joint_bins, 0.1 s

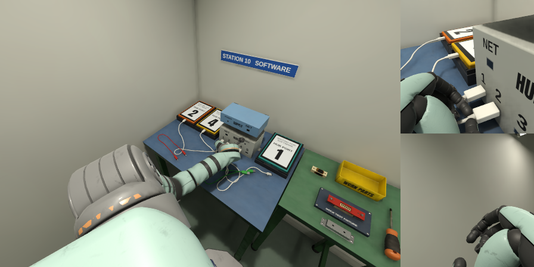R joints 14 49 -35 132 -6 -79 140, 474 -218 258, 77 34 -54, 61 -63 48, 14, tips 14 21 91, 14 58 91, 5 36 63. L joints 12 21 1 79 -3 -83 150, 482 490 23, 60 16 -79, 26 -97 0, 0, tips 14 -28 90, 16 -46 92, 6 -36 62. Torso joints 335. Base. Head 55 42. Camera 62 69 671, 40 62 -68, 82 -57 -4

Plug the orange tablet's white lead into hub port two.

128 128 128 127 128 128 128 43 128 128 128 128 128 128 128 128 128 129 128 128 127 128 128 128 0 129 127 128 128 124 128 128 128 128 128 128 128 128 128 128
